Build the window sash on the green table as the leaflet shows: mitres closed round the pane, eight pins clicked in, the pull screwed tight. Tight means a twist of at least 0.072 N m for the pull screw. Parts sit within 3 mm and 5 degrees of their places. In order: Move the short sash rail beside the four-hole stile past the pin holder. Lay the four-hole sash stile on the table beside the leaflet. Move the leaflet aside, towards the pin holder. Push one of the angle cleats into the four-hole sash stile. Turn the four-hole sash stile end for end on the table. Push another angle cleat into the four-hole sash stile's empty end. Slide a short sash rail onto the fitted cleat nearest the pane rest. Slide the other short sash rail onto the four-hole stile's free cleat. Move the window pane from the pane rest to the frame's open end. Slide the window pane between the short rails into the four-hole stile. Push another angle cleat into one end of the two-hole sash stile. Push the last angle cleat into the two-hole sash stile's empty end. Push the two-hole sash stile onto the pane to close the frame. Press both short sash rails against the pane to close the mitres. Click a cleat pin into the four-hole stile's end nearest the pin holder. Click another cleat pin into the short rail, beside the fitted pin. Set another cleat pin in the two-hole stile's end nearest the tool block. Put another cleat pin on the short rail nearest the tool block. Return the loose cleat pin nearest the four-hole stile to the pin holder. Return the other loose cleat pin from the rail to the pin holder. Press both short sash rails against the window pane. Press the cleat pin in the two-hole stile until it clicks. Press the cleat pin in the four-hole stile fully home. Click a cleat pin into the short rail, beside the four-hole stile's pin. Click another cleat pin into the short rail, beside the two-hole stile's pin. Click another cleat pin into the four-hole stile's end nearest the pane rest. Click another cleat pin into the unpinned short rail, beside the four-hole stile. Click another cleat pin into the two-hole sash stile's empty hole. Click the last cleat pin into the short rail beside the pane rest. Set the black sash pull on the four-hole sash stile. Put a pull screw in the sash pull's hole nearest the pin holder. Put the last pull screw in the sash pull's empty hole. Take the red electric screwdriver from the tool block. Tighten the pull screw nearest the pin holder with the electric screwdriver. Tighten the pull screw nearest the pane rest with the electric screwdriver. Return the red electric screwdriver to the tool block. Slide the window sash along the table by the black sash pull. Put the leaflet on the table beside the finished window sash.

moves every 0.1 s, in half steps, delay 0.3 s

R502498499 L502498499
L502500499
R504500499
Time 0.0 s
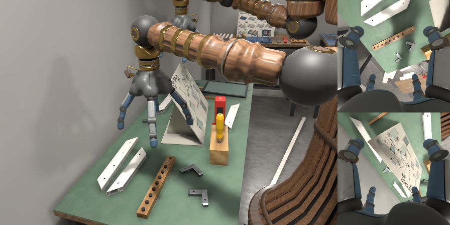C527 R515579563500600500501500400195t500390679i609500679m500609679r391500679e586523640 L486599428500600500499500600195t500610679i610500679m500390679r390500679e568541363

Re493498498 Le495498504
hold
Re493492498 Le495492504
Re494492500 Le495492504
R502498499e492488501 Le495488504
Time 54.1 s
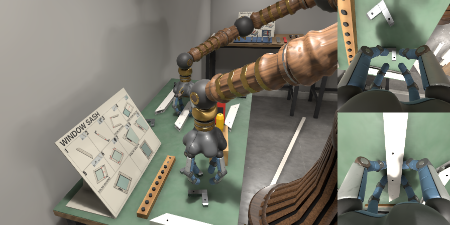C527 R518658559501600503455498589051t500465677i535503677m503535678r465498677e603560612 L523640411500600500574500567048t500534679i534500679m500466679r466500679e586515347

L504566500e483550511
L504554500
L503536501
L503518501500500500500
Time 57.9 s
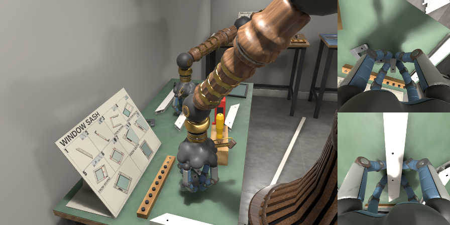C527 R518658559501600502455498589051t500465677i535503677m503535678r465498677e603560612 L518649412500600500573500432025t500519677i520501677m500474679r480501677e563500360

Rt502511496 L494518502500558500500e497534499
Rt502511496 L498532501500538500500i494495497r507495496e496544500
Rt502511496 L503532501500518500500t500498499
Rt502511496 L501524502501506502500
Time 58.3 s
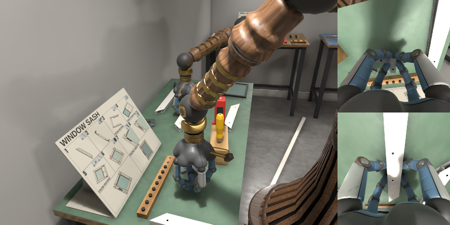C527 R518658559501600503455498589051t500465677i535503677m503535678r465498677e603560612 L516650412500600500521500402025t500519677i520501677m500474679r480501677e561501361

Rt502511495 L503514501m500515492
Rt502511495
Rt502511495
Rt502511496
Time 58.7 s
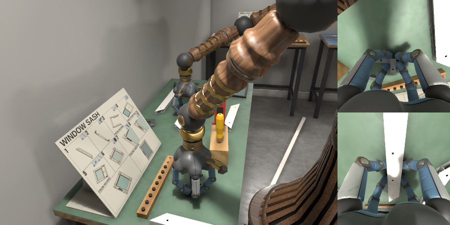C527 R518658559501600503455498589051t500465677i535503677m503535678r465498677e603560612 L515657412501600500503500400025t500519677i520501677m500474679r480501677e561508360

Rt502511496 Lt500499499i496496498m500512494r505496497
Rt502511496 Lt500500499i498499499m500504498r502499499
Rt502511496 Lt500501500i501500500m500499500r499500500
Rt502511496 Lt500501500i501500500m500499500r499500500
Rt502511495 Lt500502500i502499500m500498500r498499500
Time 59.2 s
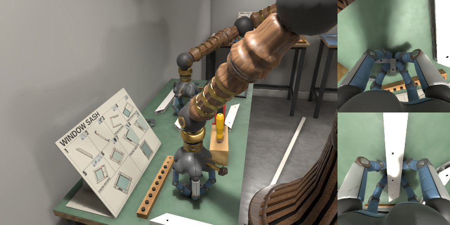C527 R518658559501600503455498589051t500465677i535503677m503535678r465498677e603560612 L515658412500600501503501400026t500519677i521501677m500474679r479501677e561508360

Rt502511495 Lt500503500i503499500m500498500r497499500
Rt502511495 Lt500508501i507499500m500495500r493499500
Rt502511496 Lt500511501i510499501m500491500r490500501
Rt502511496 Lt500509501m500493500r492500501
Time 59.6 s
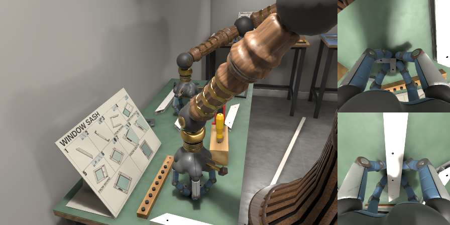C527 R518658559501600502455498589051t500465677i535503677m503535678r465498677e603560612 L515658412500600501503501400030t500521677i522501677m500471679r477501677e561508360

Rt502511496m486480490 Lt500506501m500498500r495500501
Rt502511496 L503496501i503500501m500502500
Rt502511496 L502484499r498500501
Rt502511495 L502468499
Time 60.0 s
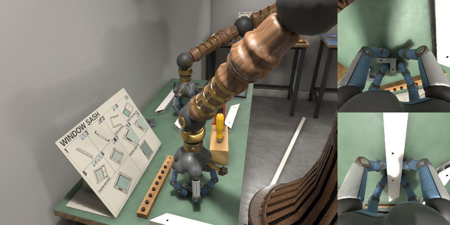C527 R518658559501600503455498589051t500465677i535503677m503535678r465498677e603560612 L515658412500600500503500400049t500532678i532500678m500464679r468500678e561508360

Rt502511495 L504454500
Rt502511495 L504446500
Rt502511496 L503452501
Rt502511496 L501464502
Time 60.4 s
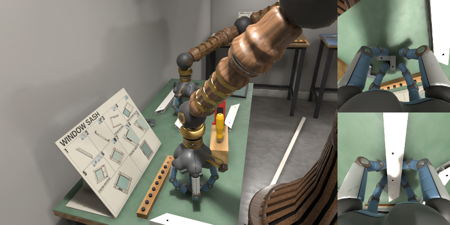C527 R518658559501600503455498589051t500465677i535503677m503535678r465498677e603560612 L515653412500600500503500400048t500534679i534500679m500466679r466500679e562506360

Rt502511496 L503482501
Rt502511496 L503494501
Rt502511496
Rt502511496
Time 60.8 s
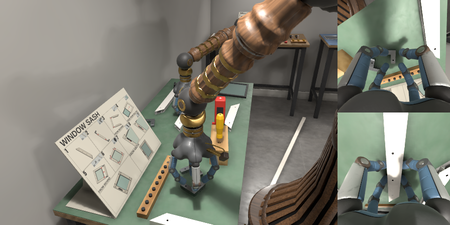C527 R518658559501600503455498589051t500465677i535503677m503535678r465498677e603560612 L515644412500600500503500400048t500534679i534500679m500466679r466500679e564498359

Rt502511495 Lt500501500i501500501
Rt502511495 Lt500511504i516500505m500489504r484500505
Rt502511495 Lt500535507i550500507m500465507r445500506
Rt502511496 Lt500555504i579500496m500440503r416500494
Rt502511496 Lt500556497i585500480m500438496r418500482
Rt502511496 Lt500541493m500456493r440500474
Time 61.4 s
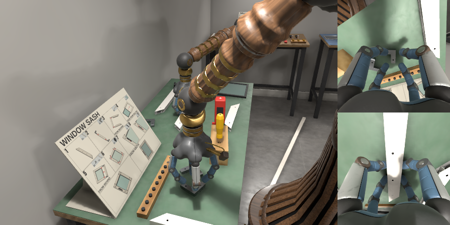C527 R518658559501600503455498589051t500465677i535503677m503535678r465498677e603560612 L515644412500600500503500400053t500536680i537500680m500464680r463500680e564497359

Rt502511496 Li528500485
Rt502511496 Lt500510497i515500489r486500489
Rt502511495 Li511500492m500498499r493500494
Rt502511495 Lt500501500i509500493
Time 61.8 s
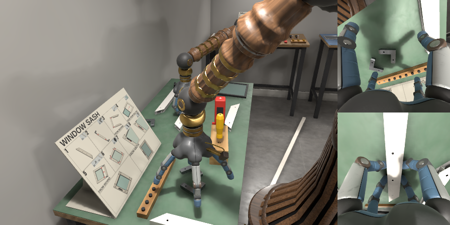C527 R518658559501600503455498589051t500465677i535503677m503535678r465498677e603560612 L515644412500600500503500400183t500601682i628500671m500398681r370500670e564497359

Rt502511495 L503498501500498500500t500492500m500503500r497500498
Rt502511496 L503496507500484500500t500486500m500508500e491502505
Rt502511496 L505494517498468501500m500512500
Rt502511496 L508494527498450501500t500492500m500511500
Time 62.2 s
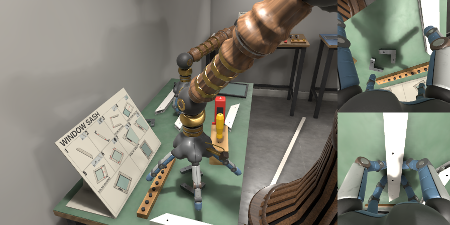C527 R518658559501600503455498589051t500465677i535503677m503535678r465498677e603560612 L515644412500600500503500400195t500611679i645500658m500391679r355500659e564497359

Rt502511496 L509494533500434500500t500495500m500511500
Rt502511496 L510494537500426500500t500495500m500511500e496526500
Rt502511495 L509496539500424500500t500495500m500511500e496532500
Rt502511495 L509498539500424500500t500494500m500511500e496534500
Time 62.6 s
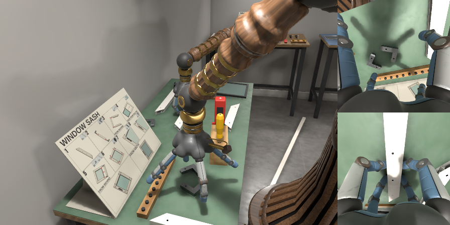C527 R518658559501600503455498589051t500464677i535503677m503535678r465498677e603560612 L516643415500600500527500404174t500596679i644500660m500403679r354500657e564499359

Rt502511496 L509496539500424500500t500493500m500511500
Rt502511496 L509496539500424500500t500492500m500511500
Rt502511496 L509498539500424500500t500492500m500511500
Rt502511496 L509498539500424500500t500492500m500511500e495544504
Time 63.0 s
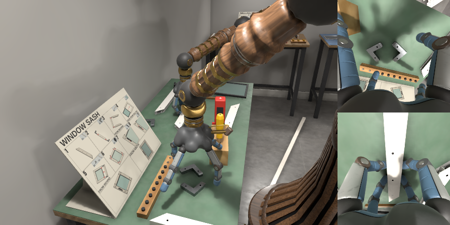C527 R518658559501600503455498589051t500465677i535503677m503535678r465498677e603560612 L517643423500600500576500435154t500589679i644500660m500416679r354500657e564505358

Rt502511495 L508498538498424501500t500492500m500512500
Rt502511495 L508498538499428503500t500492500m500512500
Rt502511496 L509500533501434502500t500492500m500512500
Rt502511496 L508498525500450500500t500490500m500513500e498534505
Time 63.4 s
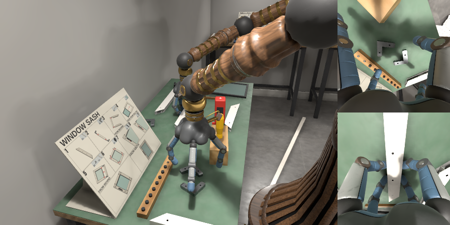C527 R518658559501600503455498589051t500465677i535503677m503535678r465498677e603560612 L519642432501600500599499489130t500579679i644500660m500429679r354500657e564514358

Rt502511496 L507498517500466500500t500488500m500513500e494520507
Rt502511496 L504498511501484502500t500488500m500513500
Rt502511496 L504500505500496500500t500488500m500513500
Rt502511495 Lt500488500m500513500
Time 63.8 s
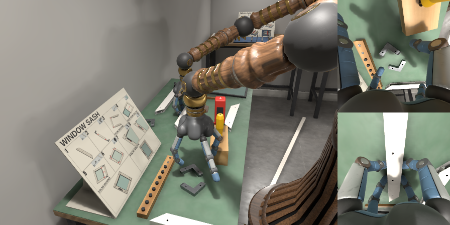C527 R518658559501600503455498589051t500465677i535503677m503535678r465498677e603560612 L520642439500600500593500538105t500568679i644500660m500444679r354500657e565524358

Rt502511495 L502498499t500487500m500513500
Rt502511495 Lt500487500m500513500
Rt502511496 Lt500487500m500507499
Rt502511496 Lt500487500m500505499
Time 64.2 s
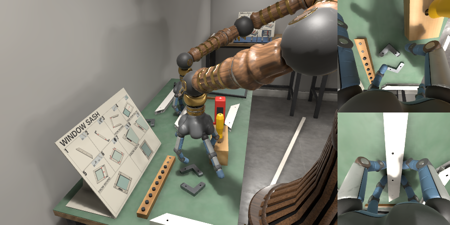C527 R518658559501600502455498589051t500465677i535503677m503535678r465498677e603560612 L520643440501600500589500545074t500553679i644500660m500459680r354500657e565525359

Rt502511496 Lt500488500
Rt502511496 Lt500498499i501500499m500506498r501500501
Rt502511496 Lt500498500i502500498m500501500r500499500
Rt502511495 L503502501t500498499m500501499
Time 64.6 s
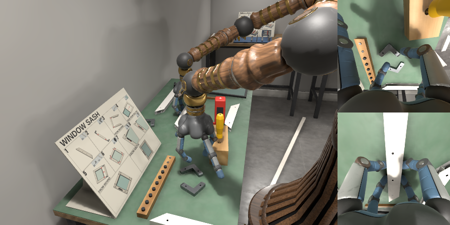C527 R518658559501600503455498589051t500465677i535503677m503535678r465498677e603560612 L520643440501600500590500544046t500536679i644500660m500471679r354500657e565525359

Rt502511495 L499518498t500498500m500498501
Rt502511495 L495538498501500502500m500501500
Rt502511496 L495552498t500497498i501500499m500506498r502501502
Rt502511496 L499554498501498502500t500499500i503500497m500501500r500501500
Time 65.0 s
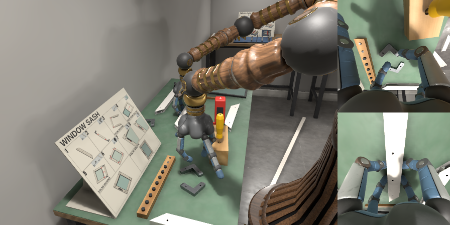C527 R518658559501600503455498589051t500465677i535503677m503535678r465498677e603560612 L520643440501600500590500544037t500530679i643500660m500473678r354500658e565525359

Rt502511496 L502544499t500497499i502500498m500503498r501500501e494528511
Rt502511496 L503530501t500495498i499500501m500506497r504500504e491516510
Rt502511496 L503514501t500500501i505500496m500496501r499500499e494510507
Rt502511496 L503502501i505500496e499508503
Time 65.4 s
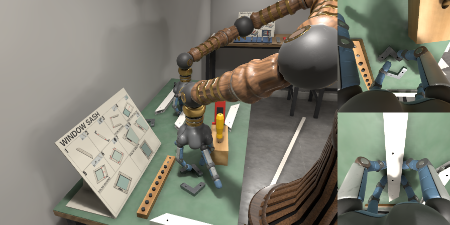C527 R518658559501600503455498589051t500464677i535503677m503535678r465498677e603560612 L519654440500600500589500545032t500528678i642500661m500476677r355500658e565533360

Rt502511495
Rt502511495
Rt502511495 Lt500499501m500501501
Rt502511496 L505500502t500497501m500503501
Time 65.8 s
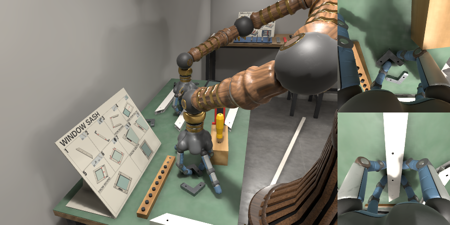C527 R518658559501600502455498589051t500465677i535503677m503535678r465498677e603560612 L518658440500600500589500545032t500526678i644500660m500475677r355500659e564535361

Rt502511496 Lt500496501m500504501
Rt502511496 L507500502t500495500m500505500
Rt502511496 L507496502t500495500m500506500
Rt502511496 L503478501t500495500m500506500
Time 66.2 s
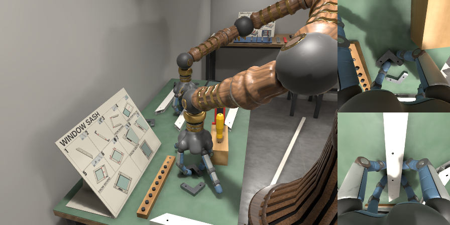C527 R518658559501600503455498589051t500465677i535503677m503535678r465498677e603560612 L519658440500600500589500545031t500524679i646500658m500474679r354500658e564535361

Rt502511496 L497454503500502500500t500495500m500506500
Rt502511495 L490430513500514500500t500494500m500506500
Rt502511495 L483416528500530500500t500494500m500506500e462432513
Rt502511495 L477410552500550500500t500494499m500506499
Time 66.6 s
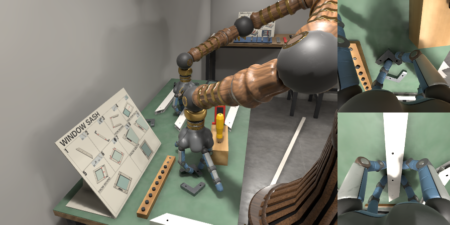C527 R518658559501600503455498589051t500465677i535503677m503535678r465498677e603560612 L519654440500600500589500545019t500518679i646500658m500480679r354500658e565534361

Rt502511496 L473410575497568499500t500494499m500507499
Rt502511496 L477416589497578499500t500495500m500506500
Rt502511496e492496490 L481422595500580500500t500496500m500505500e426442568
Rt502511496 L486430596500582500500t500497498m500505497r501500500e430446573
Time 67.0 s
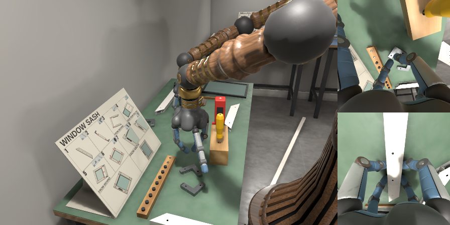C527 R518658559501600503455498589051t500465677i535503677m503535678r465498677e603560612 L515636448499600500599501517004t500511679i646500658m500487679r354500658e558521363

Rt502511495 L489436599499582498500t500491495i496500503m500514492r504500503e433456576
Rt502511495 L492440600499582498500t500490495i493500506m500515492r508500506e439466575
Rt502511496 L494444599500582500500t500496499i492500506m500506498r508500506e445472579
Rt502511496 L495452597500582500500t500497498i492500506m500505497r508500506e451480577
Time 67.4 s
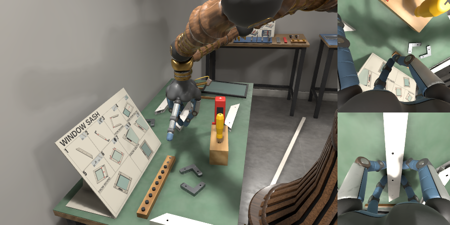C527 R518658559501600503455498589051t500464677i535503677m503535678r465498677e603560612 L510620469499600500589501455000t500507679i646500658m500491679r355500658e542507377

Rt502511496 L491462594502582499500t500497498i492500506m500505497r506500504e455488578
Rt502511496 L483490582502582499500t500497498r504500503e459506572
Rt502511495 L474526566500578500500r503500503e463530566
Rt502511495 L468568534500562500500r502500502e473554547
